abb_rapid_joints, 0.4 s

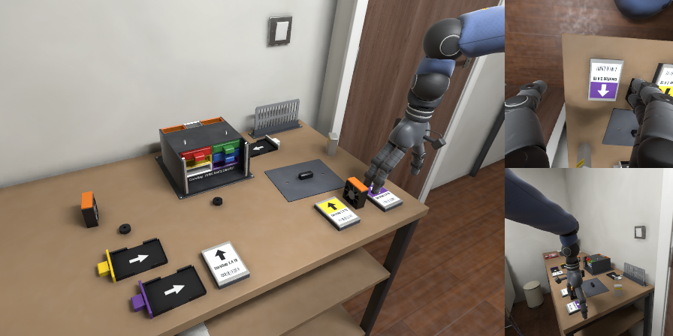R joints 111 66 -127 116 -69 0 49, 621 -462 865, 1 3 -100, 2 100 3, 151, tips 0 -87 177, 15 86 178, -15 86 178. Torso joints 691. Base. Camera 187 274 1388, 70 -44 -56, -51 -86 4
MoveAbsJ [111.2,66.2,-127.0,116.4,-69.2,0.3,48.6], vmax, fine, tool0;
g_MoveTo 150.6;
Set_thumb [0.0,-86.9,176.7];
Set_index [15.2,85.9,177.8];
Set_middle [-15.2,86.4,177.7];
Set_torso [691.2];
Set_base [0.0,0.0,0.0];

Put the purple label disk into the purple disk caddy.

MoveAbsJ [105.0,66.0,-124.2,114.8,-67.8,-2.7,47.0], vmax, fine, tool0;
g_MoveTo 150.4;
Set_thumb [0.0,-87.6,176.2];
Set_index [15.2,85.4,177.7];
Set_middle [-15.2,86.1,177.8];
Set_torso [693.0];
Set_base [0.2,0.0,0.0];
